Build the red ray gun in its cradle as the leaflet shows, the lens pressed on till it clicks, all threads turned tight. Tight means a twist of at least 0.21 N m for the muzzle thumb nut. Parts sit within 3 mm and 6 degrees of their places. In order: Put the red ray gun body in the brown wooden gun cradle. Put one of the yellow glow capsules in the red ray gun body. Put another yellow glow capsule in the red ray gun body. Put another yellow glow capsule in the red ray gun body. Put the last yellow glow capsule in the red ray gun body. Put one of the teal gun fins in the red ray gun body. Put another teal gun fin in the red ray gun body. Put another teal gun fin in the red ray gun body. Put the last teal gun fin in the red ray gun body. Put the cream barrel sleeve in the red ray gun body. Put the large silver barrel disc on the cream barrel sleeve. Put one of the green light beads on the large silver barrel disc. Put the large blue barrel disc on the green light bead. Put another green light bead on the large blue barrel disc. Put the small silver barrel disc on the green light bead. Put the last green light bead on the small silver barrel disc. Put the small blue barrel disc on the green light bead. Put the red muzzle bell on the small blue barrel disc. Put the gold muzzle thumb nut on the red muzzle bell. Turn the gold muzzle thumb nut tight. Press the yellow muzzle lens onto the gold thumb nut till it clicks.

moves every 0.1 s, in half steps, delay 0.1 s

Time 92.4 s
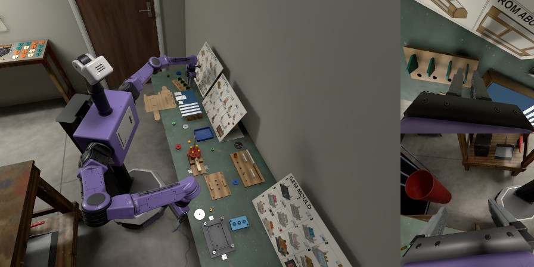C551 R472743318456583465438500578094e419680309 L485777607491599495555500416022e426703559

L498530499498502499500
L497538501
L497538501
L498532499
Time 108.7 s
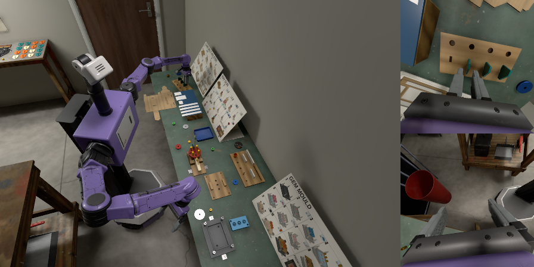C551 R472743318456583465438500578094e419680309 L477779616500600500445500584022e414707562

L500514500
hold
hold
hold
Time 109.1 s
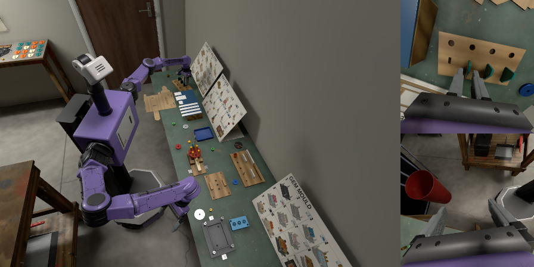C551 R472743318456583465438500578094e419680309 L477782616500600500445500584022e415708562

L500500500500500500478
hold
hold
hold
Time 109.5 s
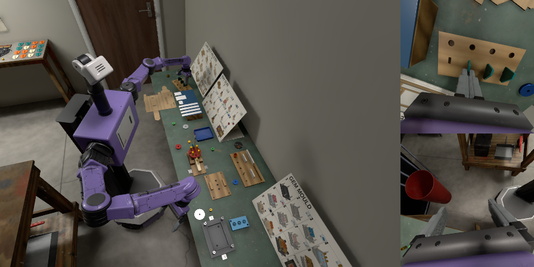C551 R472743318456583465438500578094e419680309 L477782616500600500445500584004e415708562

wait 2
L500492500
L500482500
L500464500
L501452496
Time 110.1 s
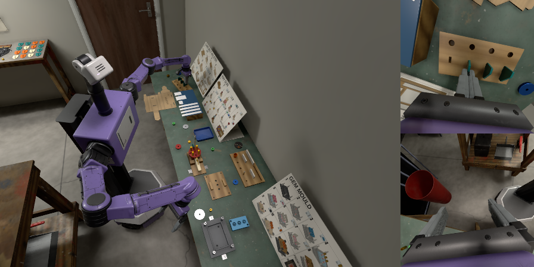C551 R472743319456583465438500578094e419680309 L477780616500600500445500584004e415708562

L505440475500502500500
L513432448
L522426425500504500500
L524422410500506500500
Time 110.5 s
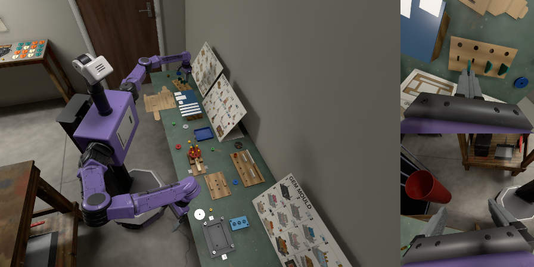C551 R472743319456582464438500578094e419680309 L478768610500600500446500584004e410707563

L527422403
L527426400499506502500
L526442394
L527460388497506501500
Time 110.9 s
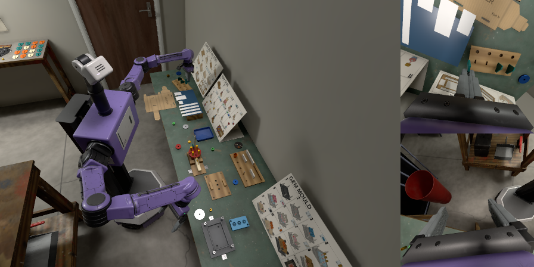C551 R472743318456582465438500578094e419680309 L483754592501600501449499586004e404706564

L528482379497506501500
L529496375
L527506371499504502500
L527508371499506502500
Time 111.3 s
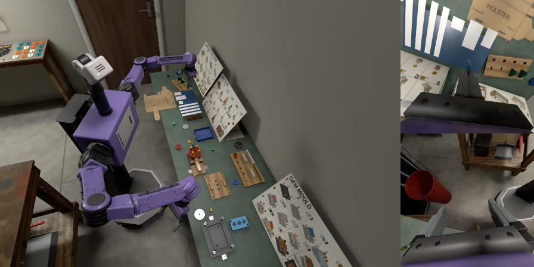C551 R472743318456583465438500578094e419680309 L488751571501600501451500587004e404706564

L527508371497506501500
L527508371497506501500
L527508371
L527508371497506501500
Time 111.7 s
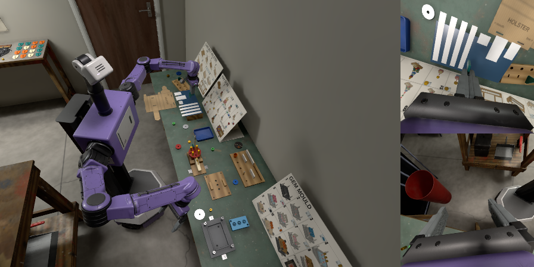C551 R472743318456583465438500578094e419680309 L493752547500600501455500589004e410705563

L526508373
Re500502500 L527508374498506499500e568498481
L527506374500504500500
L526508373500506500500
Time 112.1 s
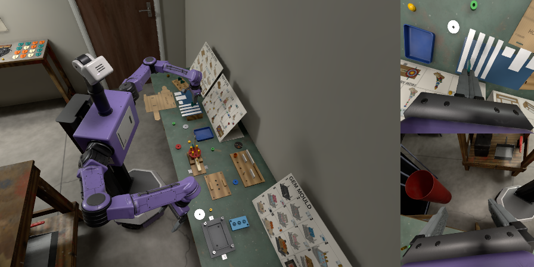C551 R472743318456583464438500578094e419680309 L498753523500600500457500590004e421704561

L526506373
L527506374498506499500
L527506374e581496451
L526506375498506499500e582500442
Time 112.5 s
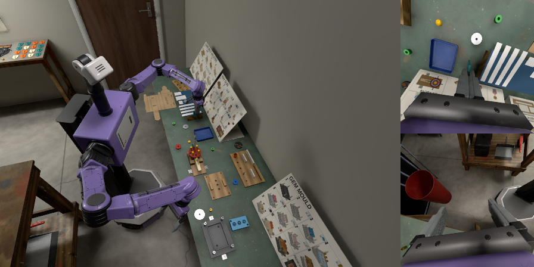C551 R472743318456583464438500578094e419680309 L503755500500600500460499592004e436703554

L526506375498506499500e580500436
L527506374498506499500e577496429
L527506374498504499500e576500419
L529506375498504499500e571498413
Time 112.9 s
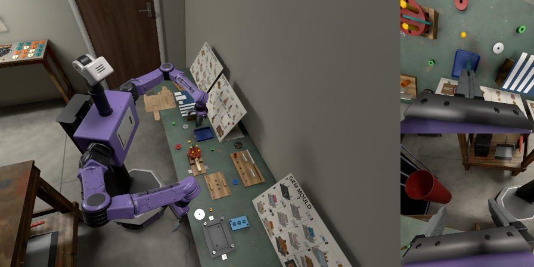C551 R472743318456583464437500578094e419680309 L508756473499600500464500593004e455702538

L529506375498504499500e565502407
L528508376498506499500e558502404
L526506380e549500398
L520508388499504497500e539504406
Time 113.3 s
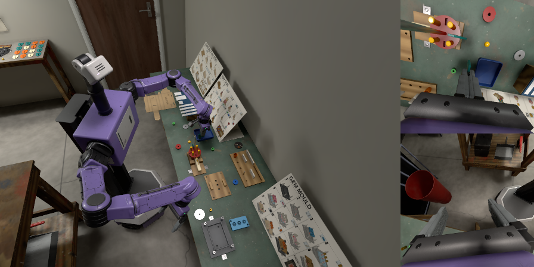C551 R472743318456582464437500578094e419680309 L512757453499600500466500594004e464702524

L504514411499504497500
L489518434
L480524462498502499500
L483518479500502500500
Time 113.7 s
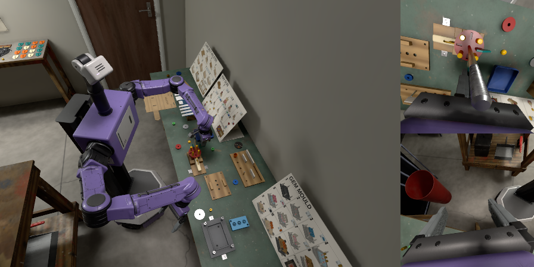C551 R472743318456583465438500578094e419679309 L512760437500600500468500595004e469703510

L491508489
hold
hold
hold
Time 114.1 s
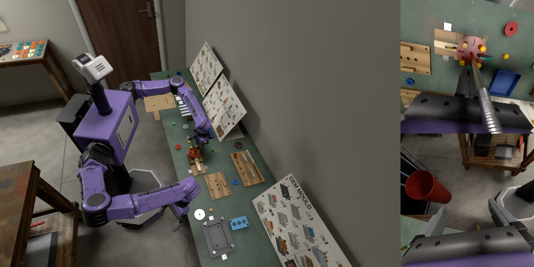C551 R472743318456583465438500578094e419680309 L510762435500600500469500595004e470703508

hold
hold
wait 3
L501502503
L501504506
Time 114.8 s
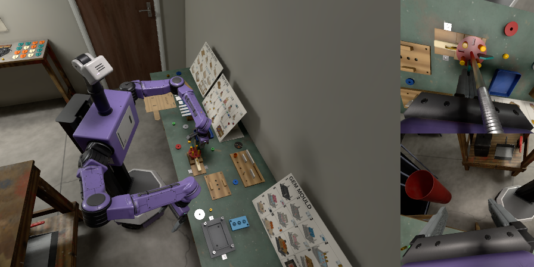C551 R472743318456583465438500578094e419680309 L510762435500600500469500595004e470703508

L500506507
L499506504
L501506503
hold
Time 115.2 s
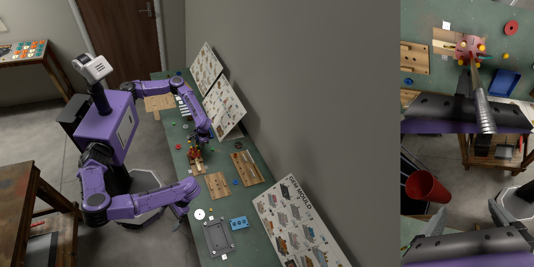C551 R472743318456583465438500578094e419680309 L511763436500600500469500595004e469704509

hold
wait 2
L498504499
L498506499
hold
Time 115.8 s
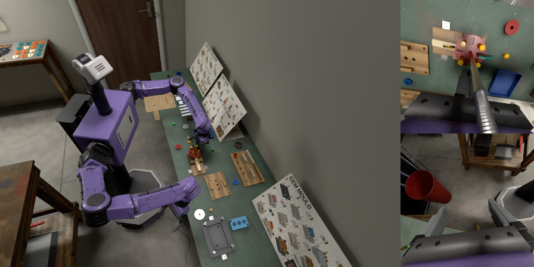C551 R472743318456583465438500578094e419680309 L511764436500600500469500595004e469704509

L500502500
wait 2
L499502502
hold
L500506500
